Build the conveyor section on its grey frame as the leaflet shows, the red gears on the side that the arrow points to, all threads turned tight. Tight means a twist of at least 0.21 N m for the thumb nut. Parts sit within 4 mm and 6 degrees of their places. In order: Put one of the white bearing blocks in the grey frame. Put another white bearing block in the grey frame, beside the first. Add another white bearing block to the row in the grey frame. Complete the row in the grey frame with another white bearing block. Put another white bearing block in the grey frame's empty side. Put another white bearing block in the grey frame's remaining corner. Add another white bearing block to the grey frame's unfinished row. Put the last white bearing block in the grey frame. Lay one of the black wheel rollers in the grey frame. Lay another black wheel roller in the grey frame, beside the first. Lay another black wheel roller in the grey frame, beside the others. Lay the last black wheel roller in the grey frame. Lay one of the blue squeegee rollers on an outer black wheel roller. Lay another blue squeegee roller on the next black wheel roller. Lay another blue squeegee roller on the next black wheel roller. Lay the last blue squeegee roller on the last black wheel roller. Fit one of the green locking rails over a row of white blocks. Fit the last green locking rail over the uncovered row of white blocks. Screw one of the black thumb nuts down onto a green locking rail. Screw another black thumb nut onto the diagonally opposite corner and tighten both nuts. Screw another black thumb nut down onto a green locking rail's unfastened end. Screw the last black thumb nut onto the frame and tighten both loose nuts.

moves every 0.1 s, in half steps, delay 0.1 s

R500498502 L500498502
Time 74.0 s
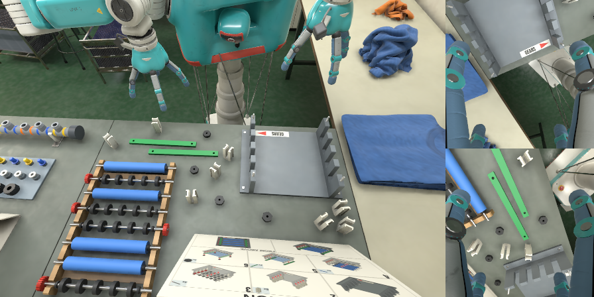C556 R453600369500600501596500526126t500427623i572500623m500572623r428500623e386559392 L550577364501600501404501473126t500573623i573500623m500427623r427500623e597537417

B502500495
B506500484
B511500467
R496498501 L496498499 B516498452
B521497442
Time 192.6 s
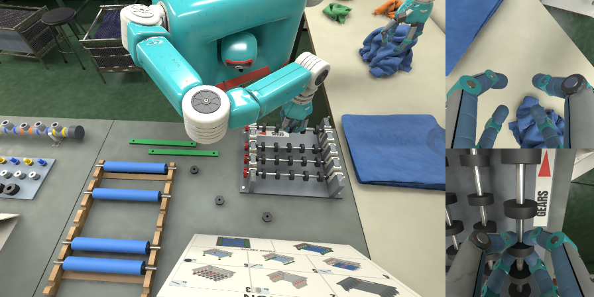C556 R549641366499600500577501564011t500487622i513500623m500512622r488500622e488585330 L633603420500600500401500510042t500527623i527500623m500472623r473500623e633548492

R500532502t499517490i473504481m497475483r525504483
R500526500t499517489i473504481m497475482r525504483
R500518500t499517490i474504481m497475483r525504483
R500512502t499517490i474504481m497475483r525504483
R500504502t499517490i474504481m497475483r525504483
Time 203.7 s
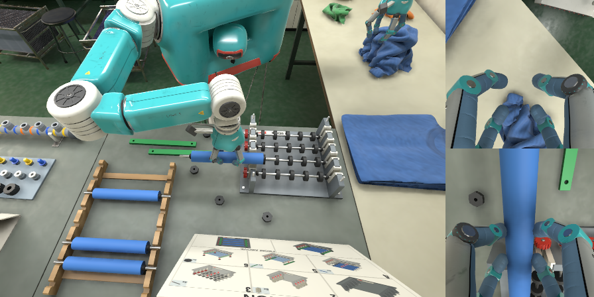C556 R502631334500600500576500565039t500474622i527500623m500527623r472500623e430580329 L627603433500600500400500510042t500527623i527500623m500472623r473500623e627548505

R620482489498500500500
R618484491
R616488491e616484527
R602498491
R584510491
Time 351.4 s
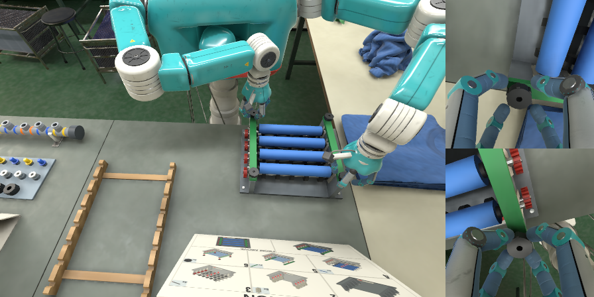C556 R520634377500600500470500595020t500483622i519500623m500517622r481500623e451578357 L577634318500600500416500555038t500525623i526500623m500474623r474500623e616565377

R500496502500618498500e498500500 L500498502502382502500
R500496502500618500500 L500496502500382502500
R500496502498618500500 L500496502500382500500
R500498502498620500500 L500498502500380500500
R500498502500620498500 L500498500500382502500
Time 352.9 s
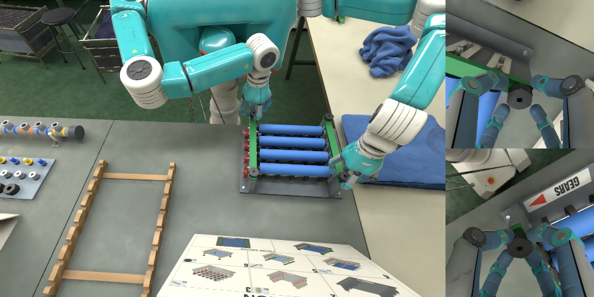C556 R520634377500600500509500400020t500483622i519500623m500517622r481500623e451585358 L577633318499600500594500465038t500525623i525500623m500474623r474500623e613558377

R500498502500618500500r513500494 L500498502502382502500
R500496502500620498500m500488494r514500493 L500496502502380502500
R500496502500612498500t500507497i486500493m500487494r515500493 L500496502500390502500
R500496502500570500500 L500496502500432500500
Rt500508497i485500493m500486494r516500493 L500496502500476500500
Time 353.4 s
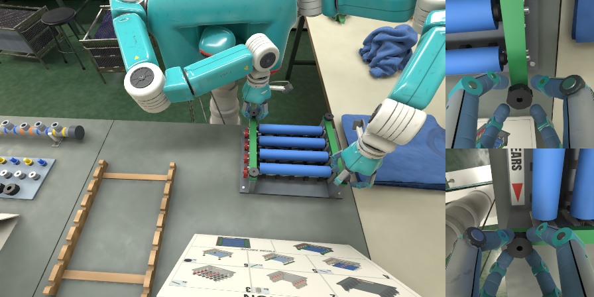C556 R520634377500600501418500443020t500483622i519500623m500517622r481500623e451591359 L577634318500600500577501564038t500525623i525500623m500474623r474500623e612555376

hold
L502498502500500500500
hold
hold
R500498502498496500500t500504498i492500497m500493497r508500496 L500496502500506500500t500496500i495500500m500505500r504500500
R500496502498490500500t500499500i499500500m500499500r501500500 L500496502500510500500
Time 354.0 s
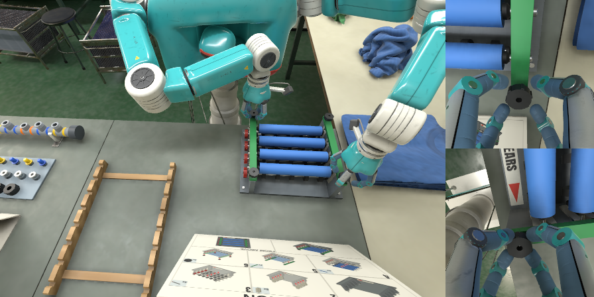C556 R520634377500600500415500447020t500483622i519500623m500517623r481500623e451591359 L577634318500600500574500567038t500525623i525500623m500474623r474500623e612555376

R500496502500488500500t500498500i501500500m500501500r499500500 L500496502500510500500t500496500i495500500m500505500r504500500
R500498502500482500500t500497500i503500500m500503500r497500500 L500498502500518500500t500496500i495500500m500506500r504500500
R500498502500444500500t500497500i503500500m500504500r496500500 L500498502498556500500t500496500i495500500m500506500r504500500
R500496502500404500500t500495500i505500500m500507500r495500500 L500496500498596500500t500496501i499500500m500506500r504500501
R502496502500386500500t500495500m500507500 L502498502500616498500t500499500i498500499m500502499r501500500
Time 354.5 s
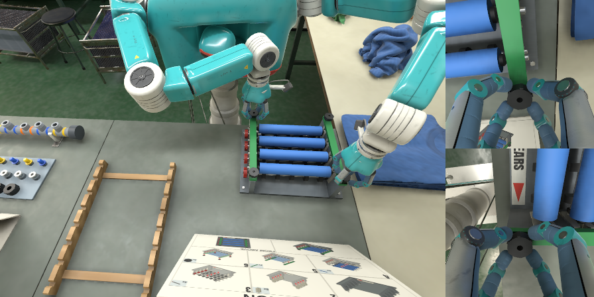C556 R520634377500600500431500428027t500479623i522500623m500520623r478500623e451590359 L577634318500600500588501548025t500519623i520500624m500481624r479500623e613556377

R500498502500382502500i502500500r498500500 L502498502500618498500t500496498i491500496m500508496r506500497e500508498
R500498502500380502500i501500500m500502500e501480496 L500498502498618498500t500492495i484500493m500515492r513500493
R500496502502382500500 L500498502498620498500t500491495i484500492m500516492r514500493
R500496502502382500500 L502496502498620498500t500494497i487500494m500513494r511500495
R500498502500380502500 L500496502500618500500
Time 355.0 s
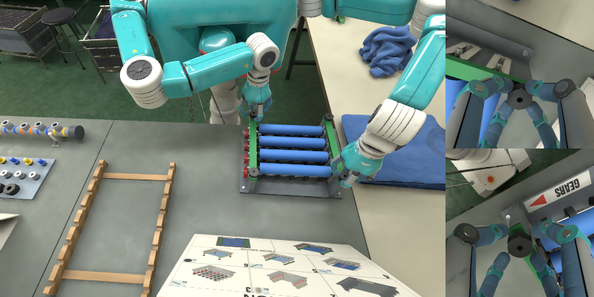C556 R520634377500600500533500406038t500474623i526500623m500526623r475500623e451585358 L577634318500600500582500443022t500517622i519500623m500482623r480500623e613559377

R500498500498380502500 L500496502500618500500
R502498502500382500500 L500496502498620498500
R500498502502382500500 L500496500498618498500e500502500
R500496502500382502500 L500496500498618500500
R500496502500382502500 L500496500498618500500
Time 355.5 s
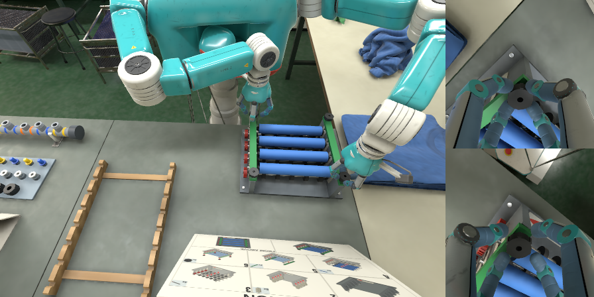C556 R520634377500600501599500489038t500474623i526500623m500526623r475500623e451582357 L577634318500600500484500401022t500518622i519500623m500483623r480500623e614561377

R500498502500382500500 L500496502498620500500
R500498500500382500500 L500496502500620498500
R500498502500380500500 L500496502500620498500t500493497m500511495
R500498502500380502500e502486500 L500498502498618500500e500502500
R500496502500382502500 L500496502498618500500
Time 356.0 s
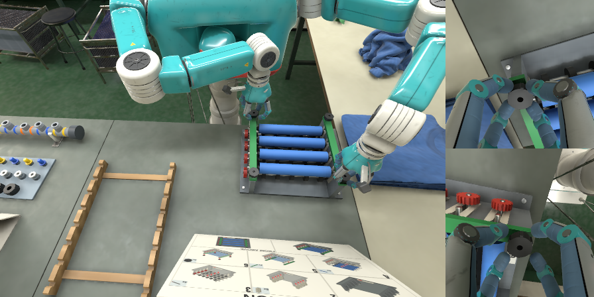C556 R520634377500600500553500585038t500474623i526500623m500526623r475500623e451580357 L577634318500600500404500471022t500518623i519500623m500483623r480500623e615564377

R500496502500382500500 L498496502498620498500
R500498502500380500500 L498498502500620498500
R500498502500380500500 L500496502500620500500
R500498502500382500500 L499496504500618500500
R500496502500382500500 L499498504498618498500
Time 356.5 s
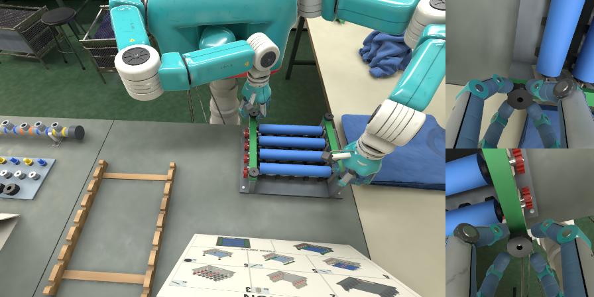C556 R520634377500600500447500585038t500474623i526500623m500526623r475500623e451578357 L577634318500600500433500574022t500518623i519500623m500483623r480500622e616565377

R500496502500382502500 L500498502498618498500e500502500
R500498502500380502500 L500496502500620500500
R500498502500390500500 L500496502500610500500
R500498502500432500500 L500498502500568500500
R500498502500476500500 L501496504498524500500
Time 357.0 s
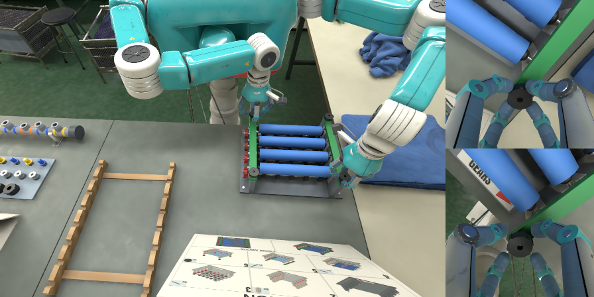C556 R520634377500600500400500491038t500474623i526500623m500526623r475500623e451576357 L577634318499600500535500594022t500518622i519500623m500483623r481500622e616567377

hold
L500498502500500498500i486501494m501512494r511501495
R500496502 Lt500492496i485501493m501515493r513501494
L500496502500500500500i484501493m501515493r514501494
Rt500503500i496500500m500496500r504500500 Lt500495498i490501496m501509496r509501497
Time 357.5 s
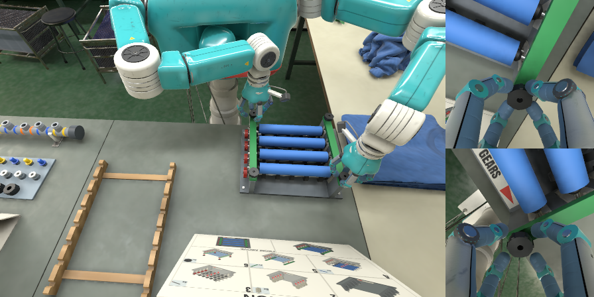C556 R520634377500600500402500481038t500474623i526500623m500526623r475500623e451576357 L577634318500600500545500589022t500518622i519500623m500482623r481500622e616567377

R500498502500504500500t500504500i495500500m500495500r505500500 L500496502500496500500t500498499i496500499m500503499r503500499
R500498502500510500500i495500500m500495500r505500500 L500496502500490500500t500501500i501500500m500499500r499500500
R500498502498512500500t500504501i495500500m500495500r505500500 L500498502500488500500t500502500i502500500m500498500r498500500
R500496502498518500500t500504501i495500500m500495500r505500500 L502498500500482500500t500503500i503500500m500497500r497500500
R500496502500556500500t500504500i495500500m500495500r505500500 L500498500500444500500t500504500i504500500m500496500r496500500
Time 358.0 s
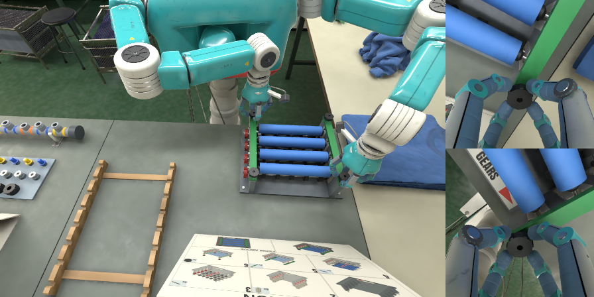C556 R520634377500600500401500487029t500478623i521500623m500521623r480500623e451576357 L577634318500600500539500592025t500519623i521500624m500481623r479500623e616567377

R500498502500596498500t500500499i494500500m500500499r506500500e500500500 L500496502500404500500t500505500i505500499m500494499r496500500e498490500
R502498502500614498500t500503499i497500499m500497499r502500499 L500496502500386502500
R500498502500620498500t500507497i492500496m500490496r508500496 L500496502500380502500i502500500m500497500
R500500502500620500500t500512495i486500492m500484493r514500492 L500498502502380502500t500502500
R500498502500618500500t500513494i482500490m500481491r517500491 L500496500502382502500
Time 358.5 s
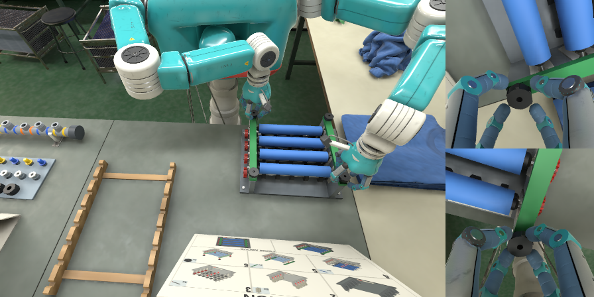C556 R520634377501600500424500565026t500480623i518500624m500520623r483500624e451577357 L577634318500600500458500591036t500525623i526500623m500475623r475500623e616565377

R500498502498618500500i483500491m500482491 L500496502500382500500e498492500
R500498502498618498500i484500492 L500496502500382500500t500500501
R500498500500620498500 L500498502500382502500
R500496500500620500500m500483492e502502500 L500498502500382502500e498492502
R500496502500618500500 L502496502502382500500
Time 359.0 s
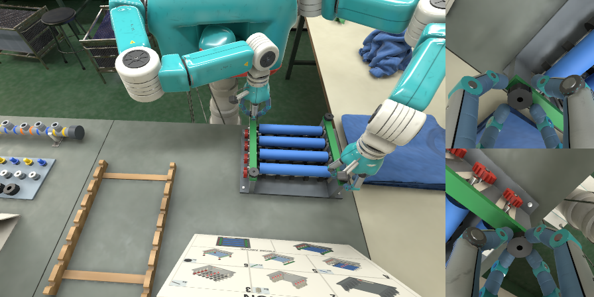C556 R520634377501600500526500597024t500481623i517500623m500519623r484500623e451580357 L577634318500600500400500501038t500526623i526500623m500474623r474500623e615564377

R500498502498620498500 L500496502502380500500
R500498502498618498500 L500498502500382502500
R500496502500618500500 L500496502500382502500e496486499
R500498502500620500500 L500496502500382500500
R498498502500620498500e496504499 L498496500500382500500
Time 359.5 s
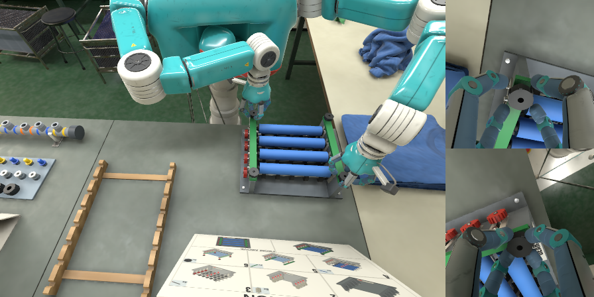C556 R521634377499600499598501520024t500481623i517500623m500519623r484500623e451581357 L577634318499600500455500411038t500526624i526500623m500474623r474500623e615562377

R500498502498618498500 L500496502500380502500
R500498502498618500500 L500498502502380502500
R500498502500618498500 L500498502502382502500
R500498502500620498500 L500496500500382500500
R500498502500620498500 L500496502500382500500
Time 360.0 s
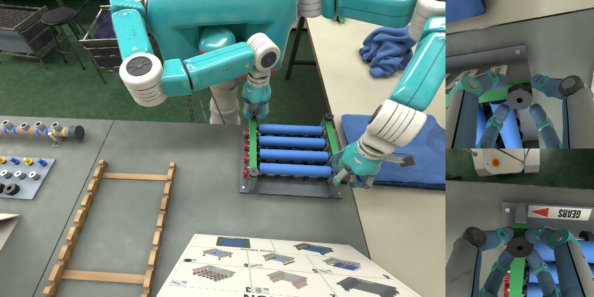C556 R520634377499600500560500420024t500481623i517500623m500519623r484500623e451584357 L577634318499600500561500421038t500526624i526500623m500474623r474500623e614559377

R500498502498618500500 L500498502500382502500
R500498502498618500500 L500498502502382502500e494486499
R500498502500618498500 L502496502502382502500
R500498502500618498500 L500494502500382500500
R500498502498612500500 L500498502500388500500
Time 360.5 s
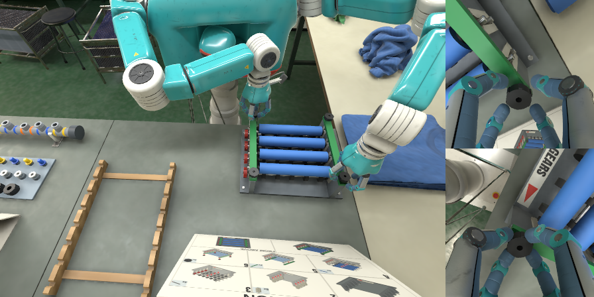C556 R520634377500600500454500411024t500481623i517500623m500519623r484500623e451589358 L577634318500600500598500520038t500526624i526500623m500474623r474500623e612556376

R500498502498568500500 L500498502500432500500
R500498502500524500500 L500496502500476500500
R500498502500504500500
hold
Rt500509496i488500494m500486494r512500494 Lt500495500i495500500m500504500r504500500
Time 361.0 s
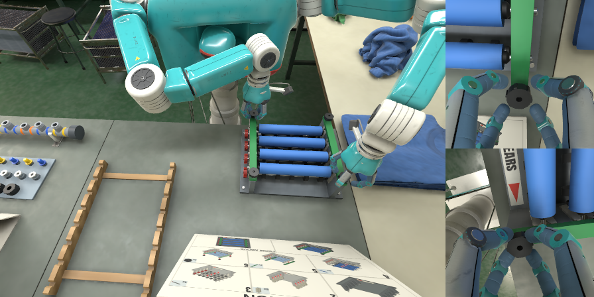C556 R520634377500600500415500447024t500481623i517500623m500519623r484500623e452591359 L577634318500600500574500567038t500526624i526500623m500474623r474500623e612555376

R500498502500494500500t500503499i496500498m500495498r504500498 L500498502500506500500t500494500m500505500
R500496502500490500500t500499500i501500500m500501500r499500500 L500498502500510500500t500494500i494500500m500505500r504500500
R500498502500490500500t500498500i502500500m500502500r498500500 L500496500500512500500t500494500i494500500m500505500r505500500
R500498502500482500500t500497500i503500500m500503500r497500500 L500496500500520500500t500494500i494500500m500505500
R500498502500444500500t500496500i504500500m500504500r496500500 L500498502500556500500t500499499i494500500m500501500r505500500
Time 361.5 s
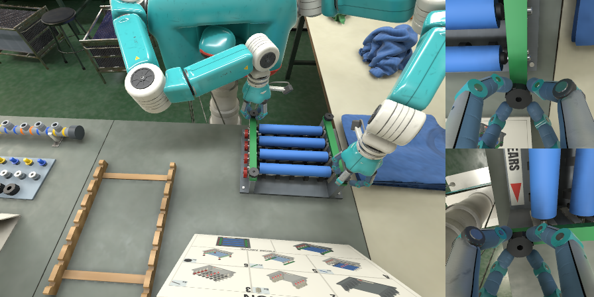C556 R520634377500600500419500441028t500479623i519500623m500521624r482500623e451591359 L577634318500600500579500561027t500520624i520500624m500479624r479500623e612555376

R502496502500402500500t500495500i507500500m500505500r493500500 L500498500498596500500i500500499r505500500
R502496500500384502500t500497500 L500498500498614500500i500500499r505500500
R500498500500382502500m500502500e501478496 L500498502498618498500t500494498i493500497m500507498r503500499
R500498502500382500500i501500500 L500498502498620498500t500489497i485500495m500513495r508500496
R500496502500382500500 L500498502500618498500t500489496i483500493m500515494r510500494
